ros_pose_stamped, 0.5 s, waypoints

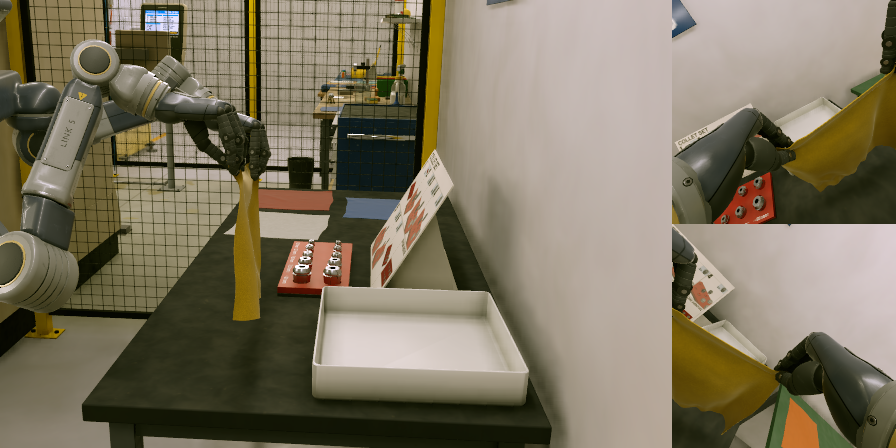R 562 -170 350, 44 -3 -90, 88 19 43, 0, tips 16 45 123, 22 53 127, 5 46 125, -12 47 122, -28 49 110. L 556 24 299, 28 -26 -92, -96 1 -29, 0, tips 18 -39 126, 24 -52 126, 6 -48 125, -11 -43 56, -22 -42 51. Base. Camera 771 -1197 554, -5 96 -27, 100 6 2
right_pose: {position: {x: 0.5625, y: -0.1703, z: 0.3495}, orientation: {x: 0.620, y: 0.751, z: 0.134, w: 0.185}}
right_gripper: {position: 0.0000}
right_thumb: {thumb_x: 0.0159, thumb_y: 0.0452, thumb_z: 0.1232}
right_index: {index_x: 0.0224, index_y: 0.0532, index_z: 0.1265}
right_middle: {middle_x: 0.0047, middle_y: 0.0464, middle_z: 0.1255}
right_ring: {ring_x: -0.0123, ring_y: 0.0470, ring_z: 0.1218}
right_little: {little_x: -0.0278, little_y: 0.0493, little_z: 0.1096}
left_pose: {position: {x: 0.5563, y: 0.0245, z: 0.2990}, orientation: {x: -0.677, y: 0.709, z: -0.196, w: 0.011}}
left_gripper: {position: 0.0000}
left_thumb: {thumb_x: 0.0180, thumb_y: -0.0386, thumb_z: 0.1257}
left_index: {index_x: 0.0240, index_y: -0.0518, index_z: 0.1262}
left_middle: {middle_x: 0.0063, middle_y: -0.0479, middle_z: 0.1248}
left_ring: {ring_x: -0.0105, ring_y: -0.0428, ring_z: 0.0565}
left_little: {little_x: -0.0217, little_y: -0.0420, little_z: 0.0513}
base: {forward: 0.0000, left: 0.0000, turn_left: 0.000}

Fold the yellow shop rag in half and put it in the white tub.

right_pose: {position: {x: 0.5708, y: -0.1670, z: 0.3341}, orientation: {x: 0.653, y: 0.726, z: 0.155, w: 0.152}}
right_thumb: {thumb_x: 0.0207, thumb_y: 0.0793, thumb_z: 0.1025}
right_index: {index_x: 0.0179, index_y: 0.0271, index_z: 0.1139}
right_middle: {middle_x: 0.0049, middle_y: 0.0355, middle_z: 0.1185}
right_ring: {ring_x: -0.0123, ring_y: 0.0469, ring_z: 0.1218}
right_little: {little_x: -0.0277, little_y: 0.0492, little_z: 0.1096}
left_pose: {position: {x: 0.5686, y: 0.0347, z: 0.3254}, orientation: {x: -0.665, y: 0.717, z: -0.159, w: 0.136}}
left_gripper: {position: 0.0002}
left_thumb: {thumb_x: 0.0168, thumb_y: -0.0581, thumb_z: 0.1186}
left_index: {index_x: 0.0209, index_y: -0.0408, index_z: 0.1223}
left_middle: {middle_x: 0.0055, middle_y: -0.0421, middle_z: 0.1217}
left_ring: {ring_x: -0.0108, ring_y: -0.0430, ring_z: 0.0562}
left_little: {little_x: -0.0216, little_y: -0.0414, little_z: 0.0519}
base: {forward: -0.0002, left: 0.0000, turn_left: 0.000}
